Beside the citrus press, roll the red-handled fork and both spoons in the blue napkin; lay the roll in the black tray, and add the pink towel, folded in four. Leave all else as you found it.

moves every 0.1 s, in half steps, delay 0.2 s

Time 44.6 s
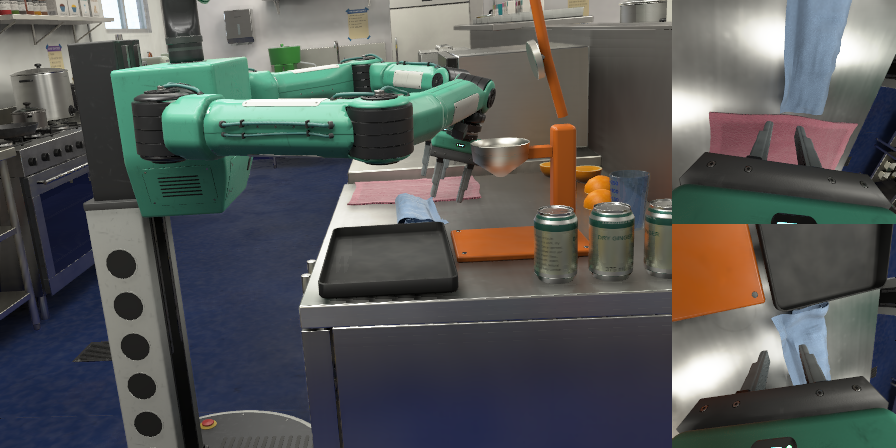C515 R547586603473596502404473509043e512535524 L548585659477597502403477509032e512529738

R471492551498500481500 L486498622499502484500
R471492551500500482514 L486496620499502484505
R472492549499500484500 L487496616499500485500e411498568
R473492545499500484507 L487496607499500485500
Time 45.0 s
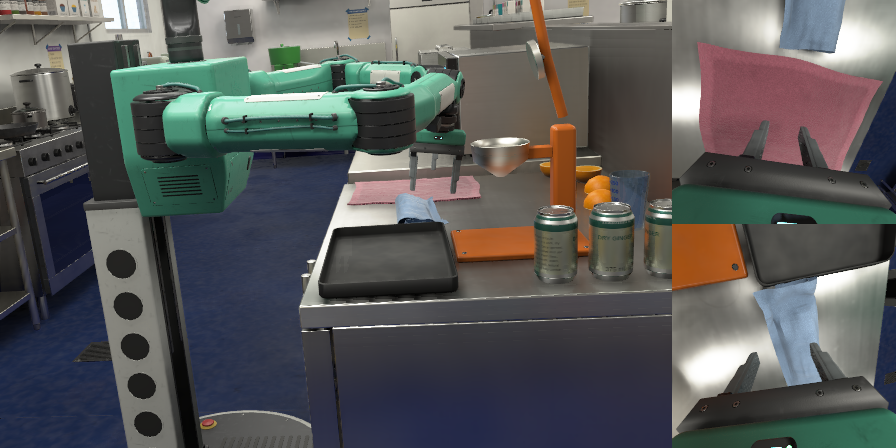C515 R541584616488599501401488509085e514532530 L545585689490600501401490511048e490529763

R479492535500500488500 L489496584500500488500
R485494524500500492500 L491496555
R492498509501500496500 L495496524500502498500
L499498506500502498503
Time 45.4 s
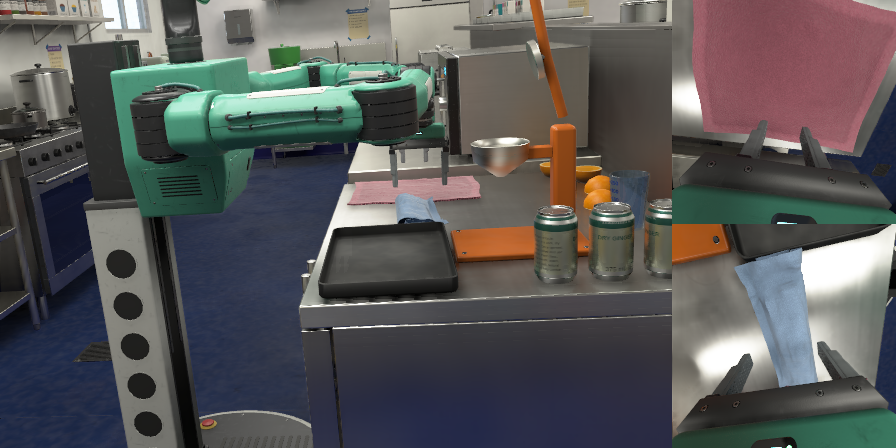C515 R536583625499600500400499509095e515530535 L542585709500600500401500511048e474529773

R498498498
hold
hold
hold
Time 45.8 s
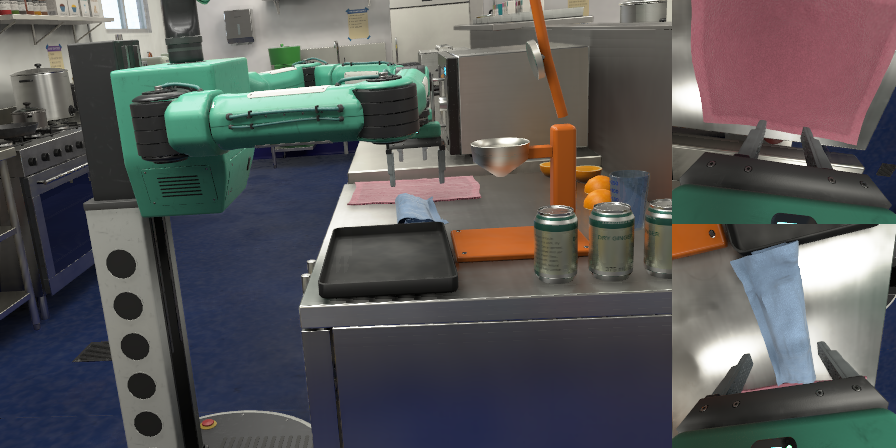C515 R536583625500600500400500509095e516530535 L542584711501600500401501512051e473529774

hold
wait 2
R496516501500494500510
R495532503500490500513
R495542503500492500500
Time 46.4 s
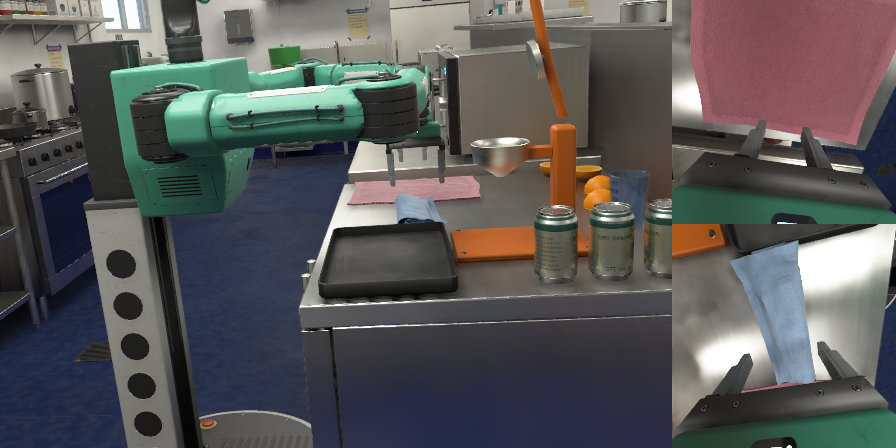C515 R536583626500600500400500508095e516530535 L542585711500600500401501512051e473529774

R495544503500494500500
R496544501
R496542499
R498538498
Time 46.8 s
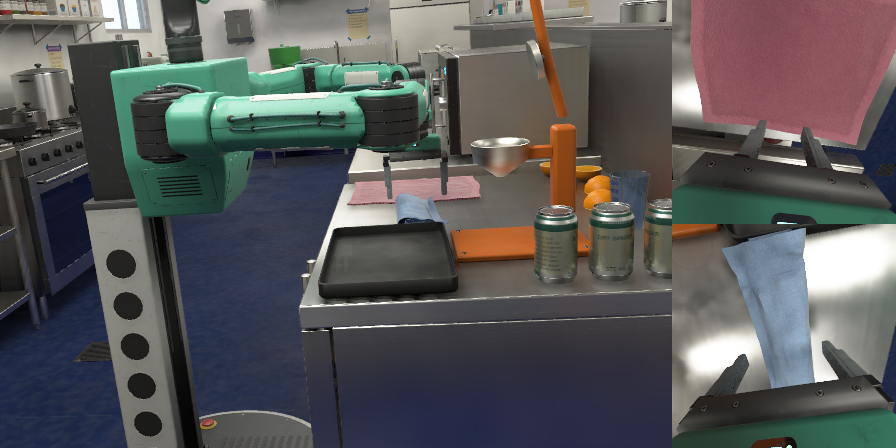C515 R535592627500600500400500503108e516536536 L542585711500600500401500512051e473529774

R498532498500500498460
R498522498500500498460
R498510498500500500460
R498502498500500500490
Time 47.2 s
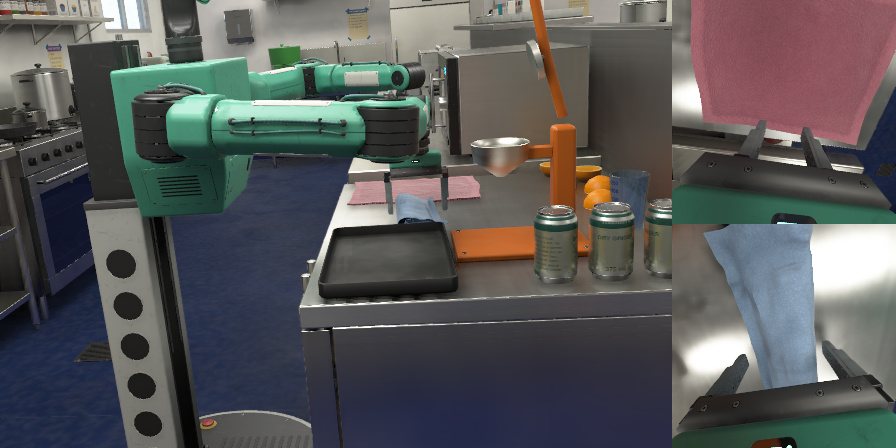C515 R535600626500600500400500502095e516539536 L542585711500600500401501512051e473529774

R498498500500500500490
R496498499500500500490
R498498500500500500460
R498498498500500500490
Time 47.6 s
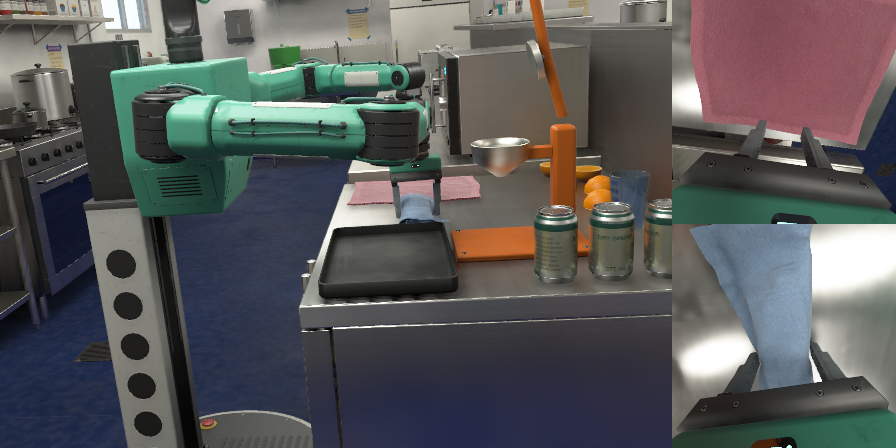C515 R535601627500600500400500502060e516540537 L542585711500600500401501512051e473529774

R498498498500500500490
R496500497500500500490
R498498500502500498490
R498498500502500500490
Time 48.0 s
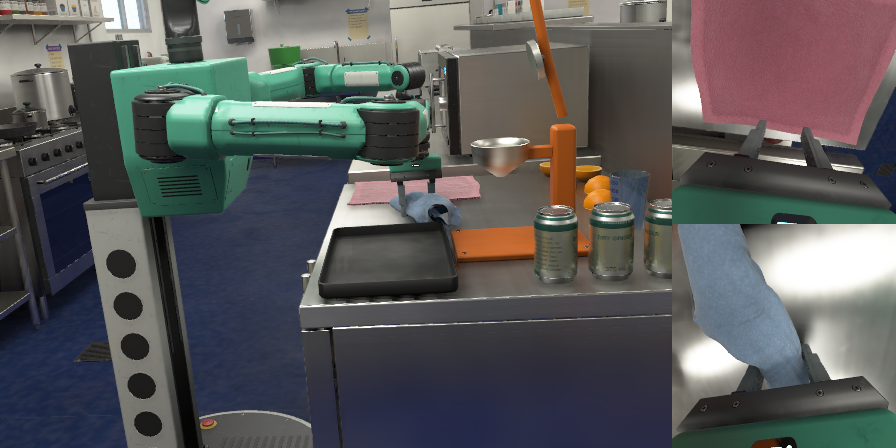C515 R535601626500600499400500502041e516540537 L542585711500600500401501512051e473529774

R498494498500500500490
R498478498500500500490
R496456499500500500490
R496438497500500500490
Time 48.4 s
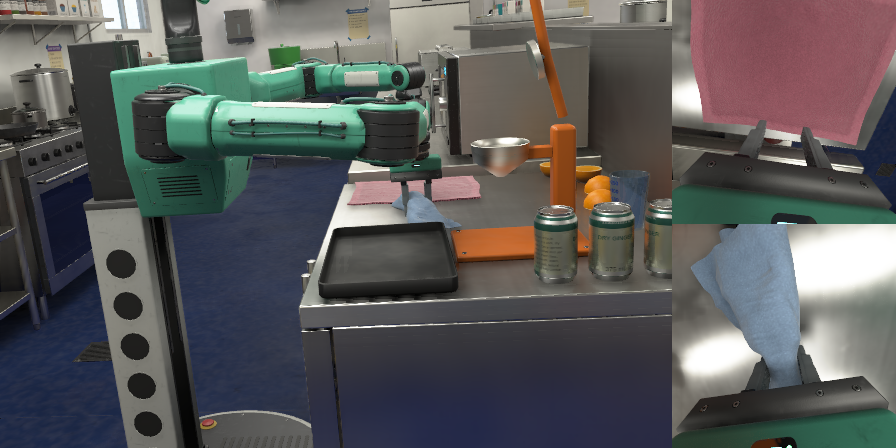C515 R535600626500600500400500502035e516539536 L542585711500600500401500512051e473529774

R496428497
R498434498
R498448500
R498470500
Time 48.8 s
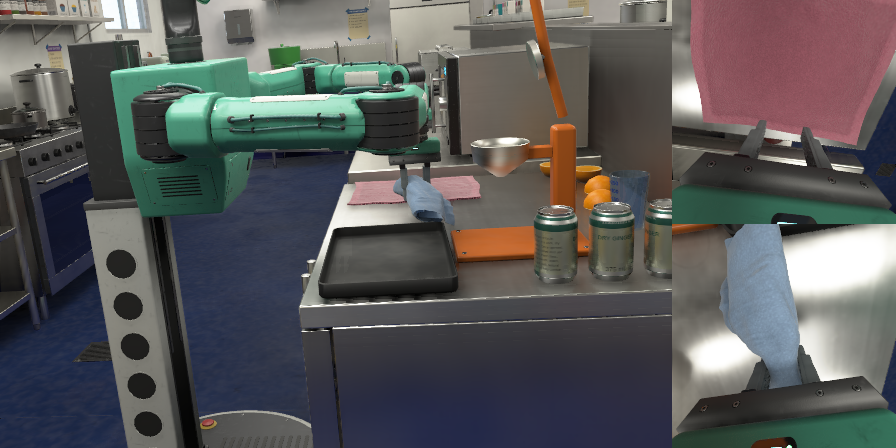C515 R535588626500600500400500502034e516532536 L542584711500600500401501512051e473529774

R498488498
R498496498
hold
hold
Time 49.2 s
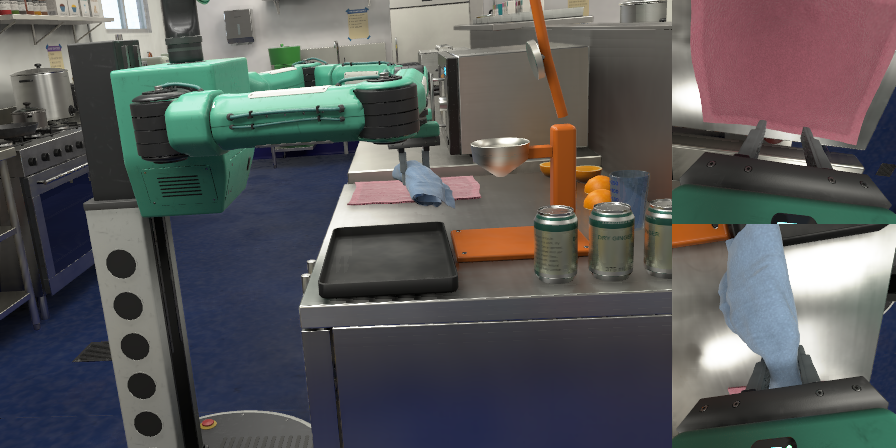C515 R535583626500600500400500502034e516530536 L542585711500600500401500512051e473529774

R492496478
R487496454
R481494423500502498500
R475492401
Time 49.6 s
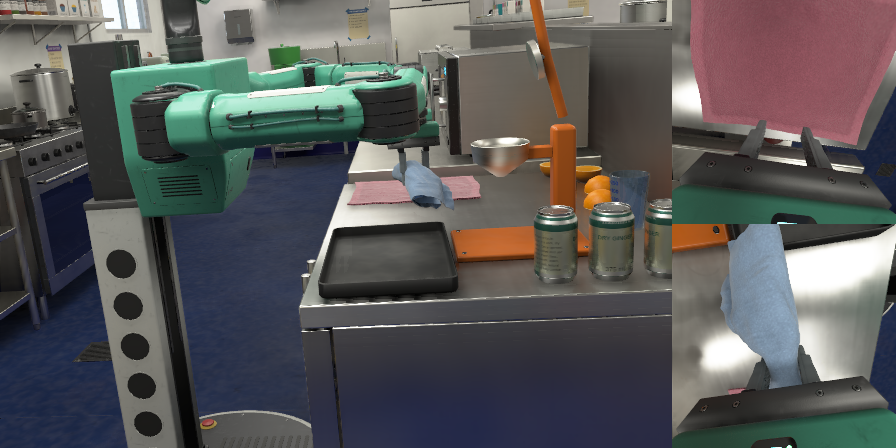C515 R534582622500600500400500502034e515530532 L542585712500600500401500512051e473529774

R472490386500502500500e456492395
R470490386500502502500
R468490384
R468490384498502502500
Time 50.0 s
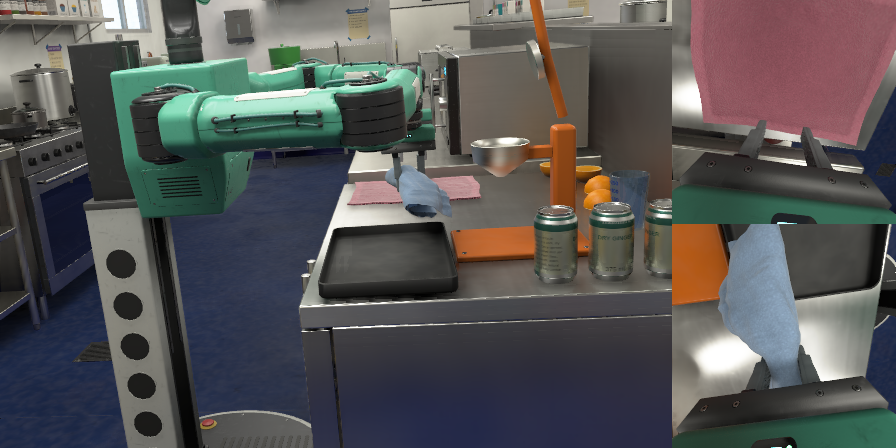C515 R529581601500600501400500504034e506529511 L542585711500600500401500512051e473530774

R470492384498502500500
R472494386500502500500
R477504393e420500419
R484516405500502502500
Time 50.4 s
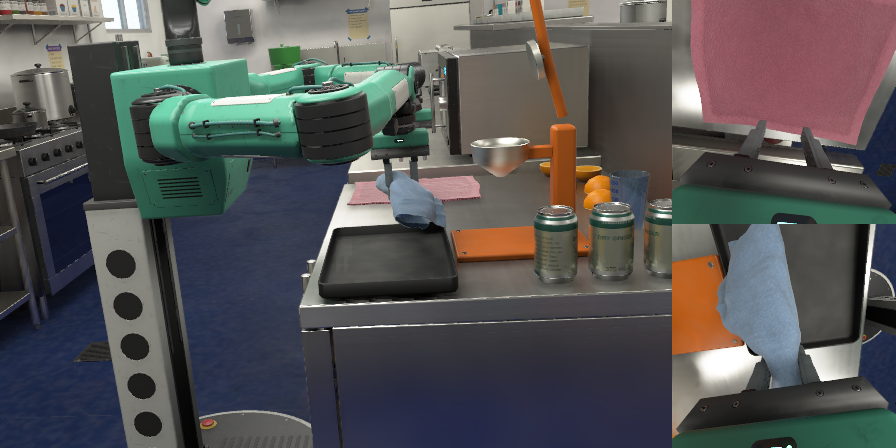C515 R523580577501600500400501505034e490530490 L542584711500600500401501512051e473530774

R495532424
R502546439
R509550453
R514550462
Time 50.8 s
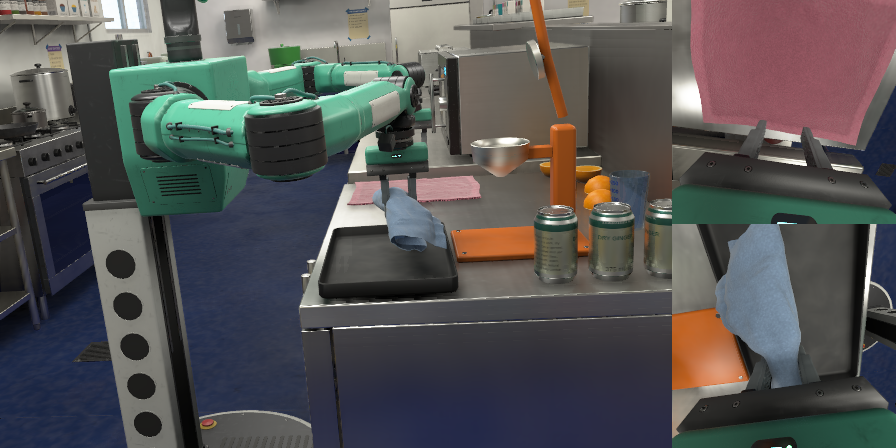C515 R521586560499600500400499506034e477532478 L542584711501600500401501512051e473529774

R517544475498500498500
R521536486
R522530494
R519526498500500500522
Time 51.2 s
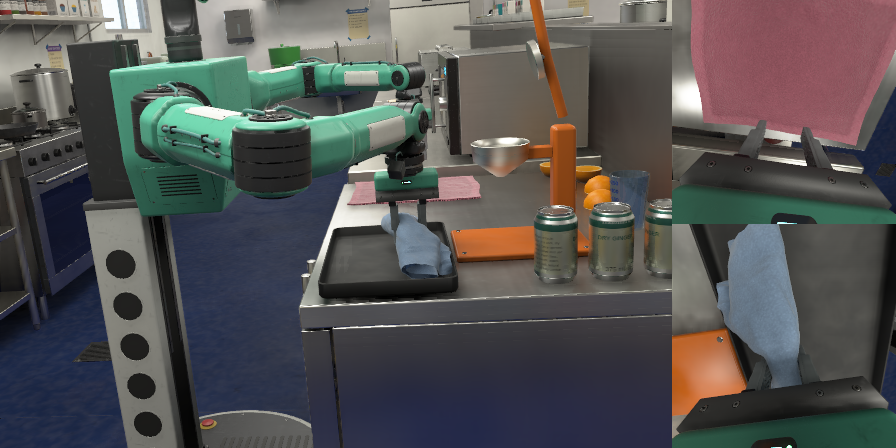C515 R524595554500600500400500506034e474536477 L542584711501600500401501512051e473529774

R510514500
hold
R498498500
hold
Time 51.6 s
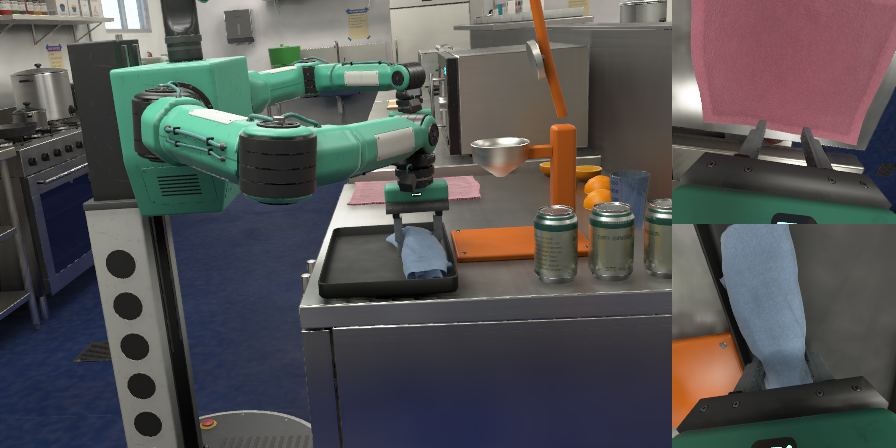C515 R528599554500600500400500506056e476538478 L542584711500600500401501512051e473529774

hold
R496476499
R496452499
R494432501
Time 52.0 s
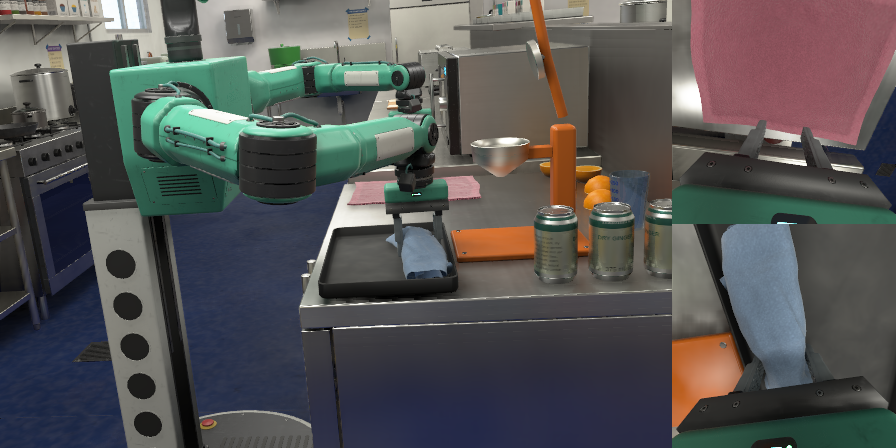C515 R528598554500600500400500506056e475537478 L542585711500600500401500512051e473529774

R495426507e507468504
R499434536e531470520
R504450570e555476542
R509468606e582486567
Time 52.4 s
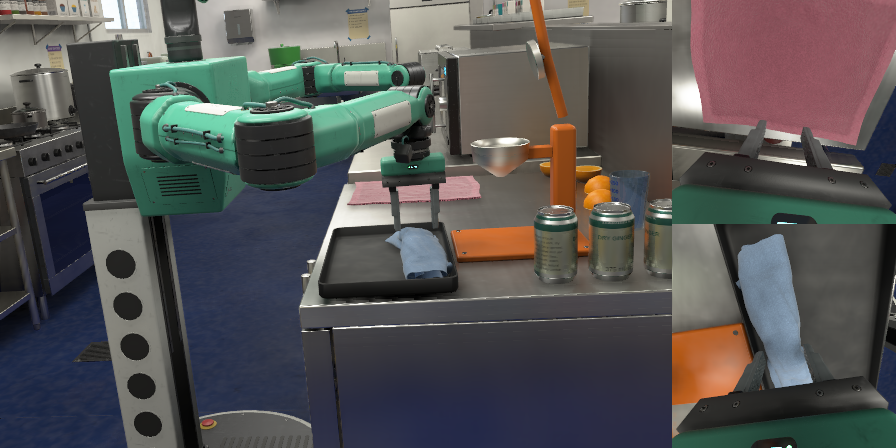C515 R527584557500600500400500506056e477531479 L542584711501600500401501512051e473529774

R513482629e594490590 Le507500497
R512488641
R511492641
R513486641
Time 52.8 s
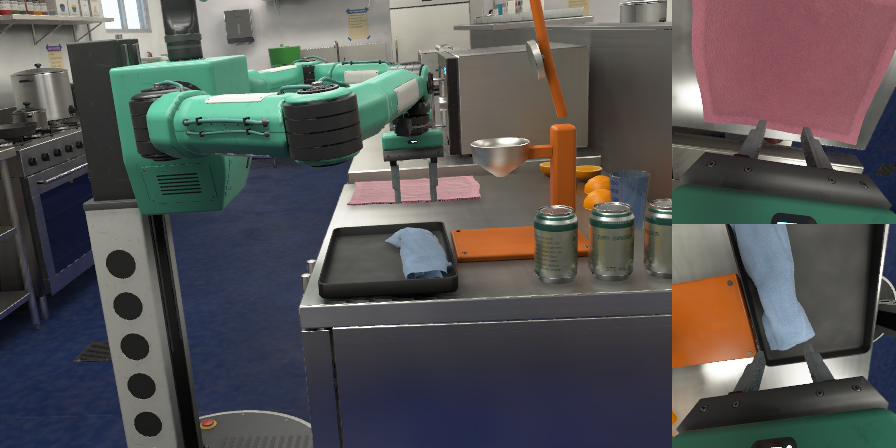C515 R530580582500600499400500506056e496529496 L542585711500600500401500512051e473529774

R513490639
R513494639
R513500637e550496628
R512506635502502498500e539494630
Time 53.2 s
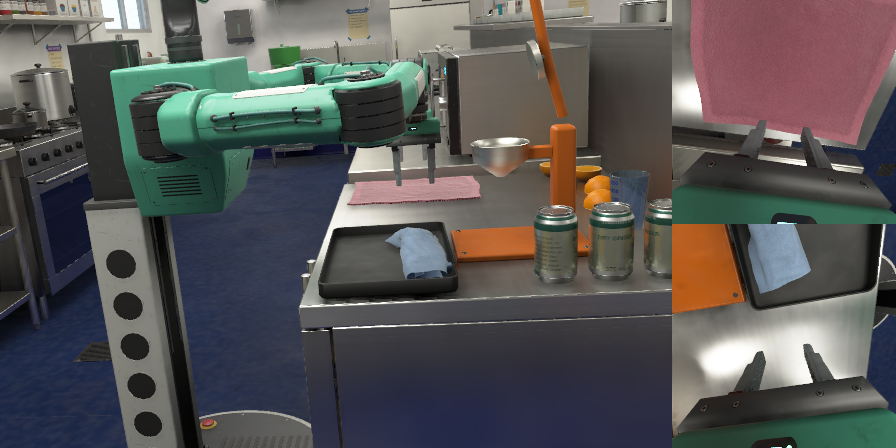C515 R533578612500600499400500506056e511527522 L542585711500600500401501512051e473529774

R513510631e529504628
R511516627502502498500e520510624
R511518627502504498500e512514625
R510522622e503516625
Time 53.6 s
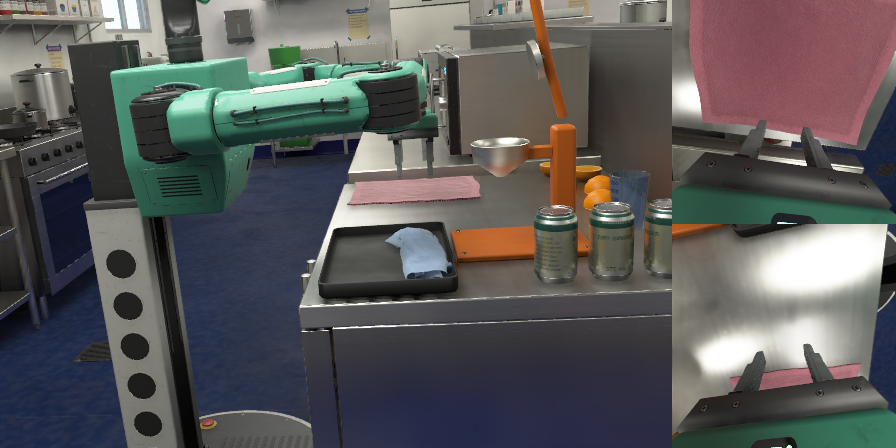C515 R536580640500600499400500507056e518527550 L542584711500600500401501512051e473529774

R509522616
R509518589500502498500
R507510558
R505504527
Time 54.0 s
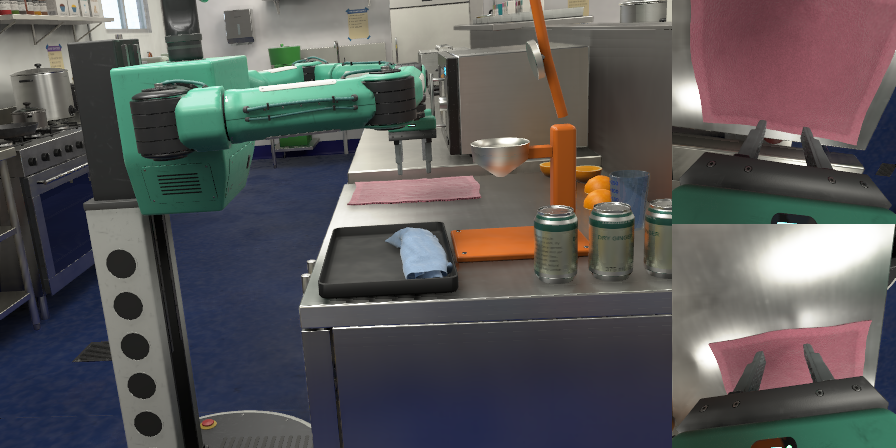C515 R539584664500600499400500509056e518530574 L542585712500600500401500512051e473529774

hold
hold
hold
hold
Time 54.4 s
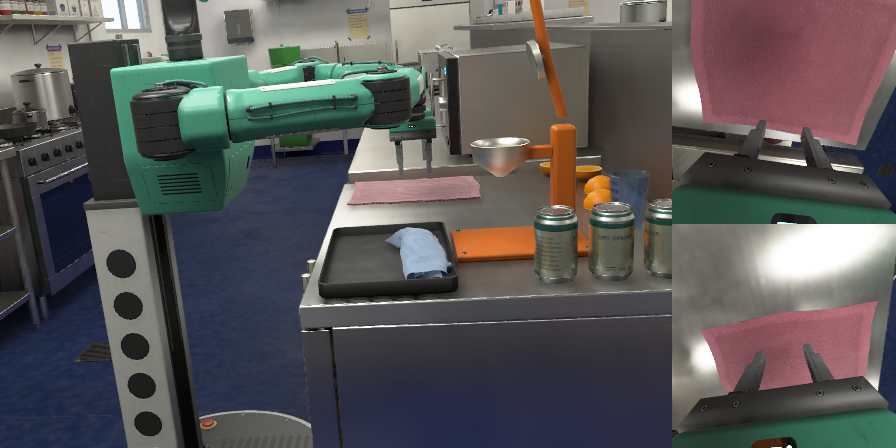C515 R539585668500600500400500510056e517530578 L542584711501600500401501512051e473528774

R495512493500502500500 L498512500
R493526484500502500494 L500526500
R490540478500504500500 L502542498
R490544478 L504548499
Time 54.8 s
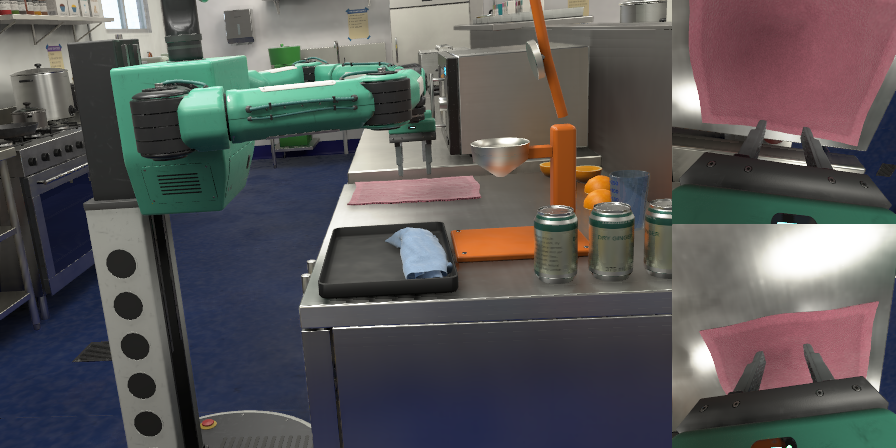C515 R539588667500600500401500511050e517531577 L542587712500600500401500512051e473529774

R493544486 L502546498
R495542493 L502536500
R496534497 L500528500500502500500
R498524498502500500460 L498522500500502500460
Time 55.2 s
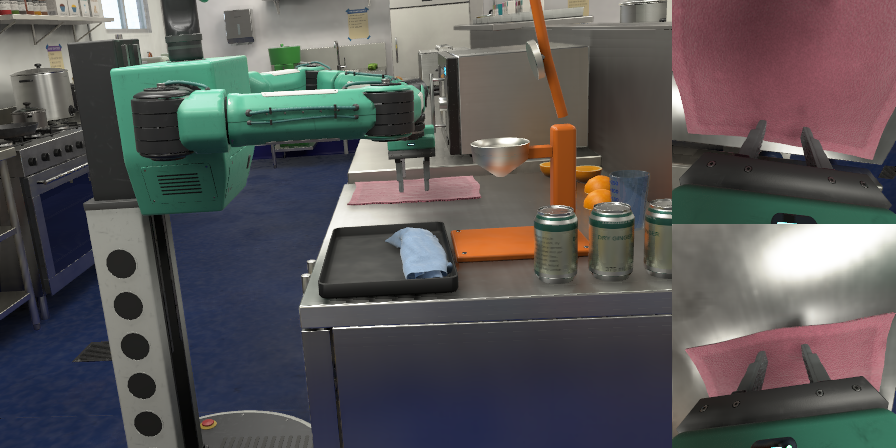C515 R538598664500600500401500512050e518536574 L543597712500600500401500512051e474532773

R498512498502500500460 L496514497500500500460
R496506497500500500490 L498506498500500500490
R496508497500500500490 L498504500500500500493
R498506498500500500490 L498504500500500500490
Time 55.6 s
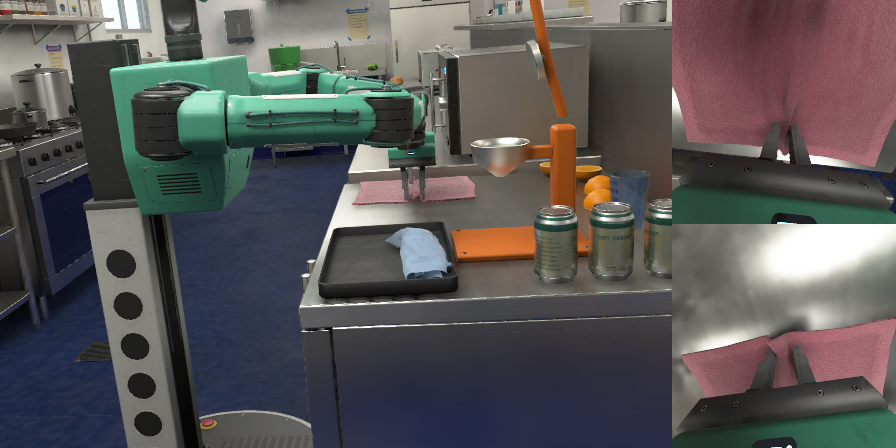C515 R537601664500600500401500512022e517538574 L543600712500600500401500513026e475533773

R500506498500500500490 L498504500500500500490
R500506498498500500490 L498504500500500500494
R498506498498500500490 L498504500500500500493
R498506500500500500490 L498504500502500500495
